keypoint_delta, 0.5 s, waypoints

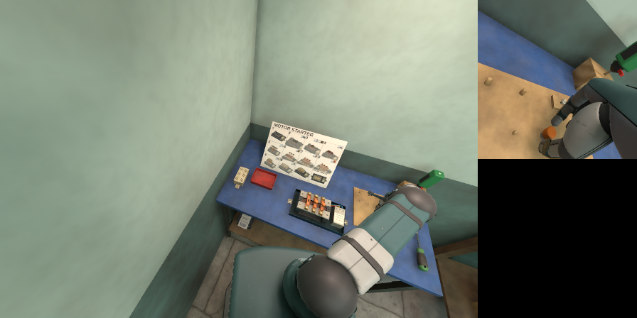R 773 923 415, 3 100 -3, 82 -1 58, 13, tips 15 27 125, 15 67 125, 7 44 74. Base. Camera 956, 0 78 63, 100 0 0

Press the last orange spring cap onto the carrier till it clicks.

R500502500507499506493499496t500506500i500496500m500500499 B500500500
